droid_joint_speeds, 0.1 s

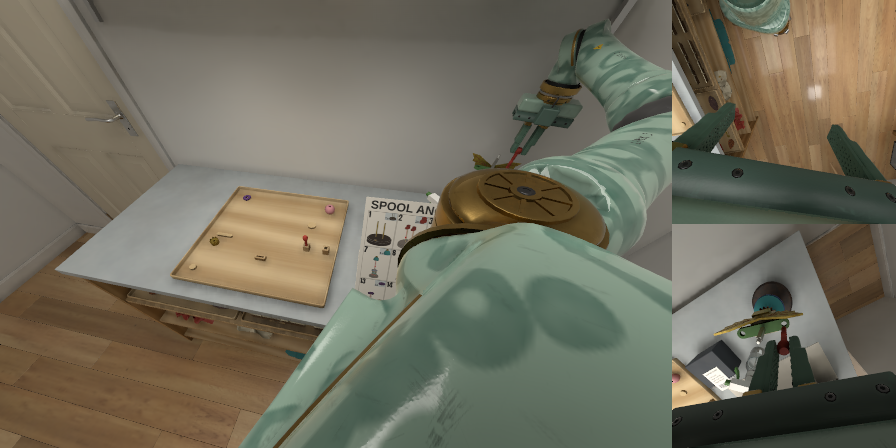R joints 89 122 -78 57 -133 121 -24, 10 -791 291, -1 1 -100, -99 -15 1, 14. L joints 136 61 -109 125 154 -115 100, 349 264 376, 0 0 -100, 0 100 0, 110. Torso joints 383. Base. Head -55 48. Camera 96 -65 598, 38 -55 -74, -82 -57 0

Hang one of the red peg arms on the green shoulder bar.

[0.07, 0.00, -0.08, 0.01, 0.01, -0.05, 0.03, 0.92, 0.00, 0.00, 0.00, 0.00, 0.00, 0.00, 0.00, 0.00, 0.000, 0.000, 0.000, 0.00, 0.00, 0.00]
